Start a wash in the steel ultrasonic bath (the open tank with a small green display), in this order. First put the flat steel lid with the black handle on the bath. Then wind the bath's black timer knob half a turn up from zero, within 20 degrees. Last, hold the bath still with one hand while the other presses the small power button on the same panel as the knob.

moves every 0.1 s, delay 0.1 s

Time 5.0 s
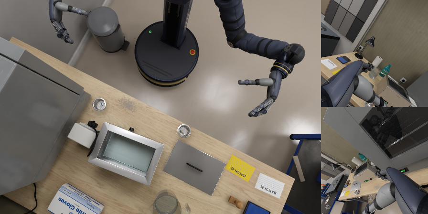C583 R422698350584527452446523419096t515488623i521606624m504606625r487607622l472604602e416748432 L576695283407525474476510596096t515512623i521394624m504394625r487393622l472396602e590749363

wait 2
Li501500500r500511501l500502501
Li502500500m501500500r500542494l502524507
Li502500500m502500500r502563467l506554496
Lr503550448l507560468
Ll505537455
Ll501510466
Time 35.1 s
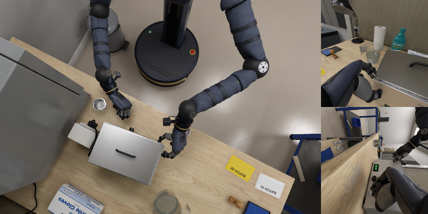C583 R454770271483560422592482466000t521544581i518548625m506544574r490540566l478539560e429743393 L502742238440577479467500594040t515482624i524424625m506429625r490460566l478461559e591708316

Lt500501500m500505500
Lm500505500
R499501498 Lm500505500
R496502492 Lm500505500
R494502487 Lt500499500m500501500
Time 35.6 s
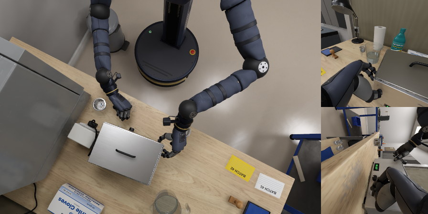C583 R454770270482561423592483465000t521544581i518548625m506544574r490540566l478539560e430742392 L502742238440577479467500594037t515482625i524423625m506437625r490460566l478461559e591708316

R494502487 Lt500494499i500502500m500502499
R495502489 Lt501492499i500503500m500503498r500500497l501500497
R497500492
R498499494 Lt501492499i500504499m500504498r500500497
Lr500500497l500500498
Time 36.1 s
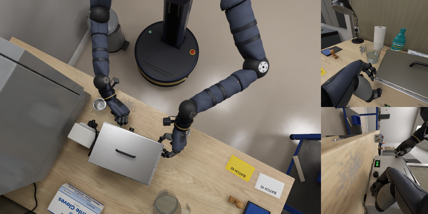C583 R452771264482561423592483465000t521544581i518547624m506544574r490540566l478539560e431739386 L503742238440577478467501594033t515479624i524425625m506438625r490460563l479461557e591708316

R498499499 Lm500504499l500500498
R500499505i499502501 Lm500504499r500499498l500499498
R503499513i499503501 Lt501494499
R505498517
R505498515i500501500 Lm500502500
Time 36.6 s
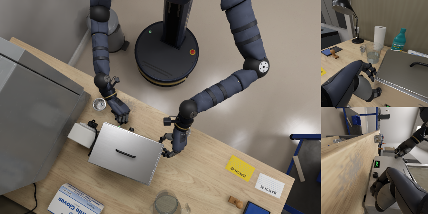C583 R452771266482561423592483465000t521544581i517548625m506544574r490540566l478539560e430740389 L503742238440577478467500594029t514478624i524427625m506441624r490459560l479460554e591708316

R502499508i500499500
hold
L498501499
hold
hold
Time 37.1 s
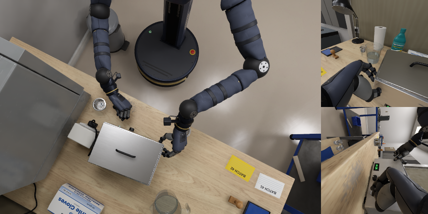C583 R454770270482561423592483465000t521544581i517548625m506544574r490540566l478539560e429742392 L503742238440577478467501594029t514477624i524428625m506441625r490459560l479460554e591708316

R504495512 L503500502
R509488524 L509498504t500497500m500501500
R511479531e492510525 L517491508t500501500i500499500m500499500
R511471530e487505521 L523483511t500505500i500497500m500496500
R510471526e491504516 L525477512t500513501i500488501m500479501r500500502l500500502
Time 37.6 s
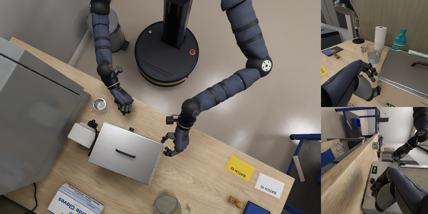C583 R457765278482561423592483465000t521544581i517548625m506544574r490540566l478539560e428746400 L506740239440577478467501594025t515475624i524428624m506441625r490459560l479460554e595707317

R508476519e497503510 L524474511t500519500i500480501m500478501r500501503l500502503
R504486509 L519475508i500484500m500476500r500502503
R500495502 L514479506t500509500i500494500r500501503l501501502
L507488504i500501500l501500502
hold
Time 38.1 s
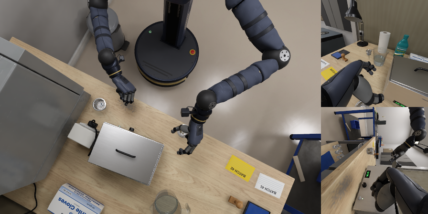C583 R460755287482561423592483465000t521544581i517548625m506544574r490540566l478539560e426747405 L518728245440577478467501594070t515495624i524408625m507413625r490461564l479462557e607698322

L500499500r500499501
Lr500499501l500499501
hold
hold
hold
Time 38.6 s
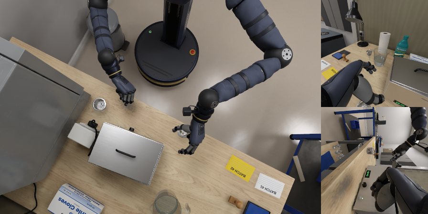C583 R460755287482561423592483465000t521544581i517548625m506544574r490540566l478539560e426747405 L518727245440577479467500594071t515496625i524410626m507411625r490460566l479461559e607698322

hold
hold
hold
hold
hold
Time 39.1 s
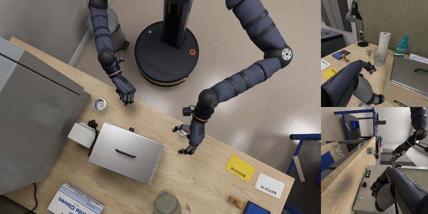C583 R460755287482561423592483465000t521544581i517548625m506544574r490540566l478539560e426747405 L518727245440577479467500594071t515496625i524410626m507411625r490460566l479461560e607698322

hold
hold
hold
hold
hold
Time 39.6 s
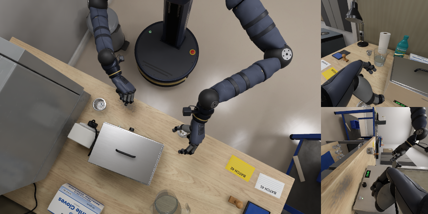C583 R460755287482561423592483465000t521544581i517548625m506544574r490540566l478539560e426747405 L518727245440577479467500594071t515496625i524410626m507411625r490460566l479461560e607698322

hold
hold
hold
hold
hold
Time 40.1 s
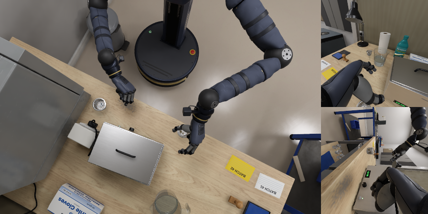C583 R460755287482561423592483465000t521544581i517548625m506544574r490540566l478539560e426747405 L518727245440577479467500594071t515496625i524410626m507411625r490460566l479461560e607698322

done
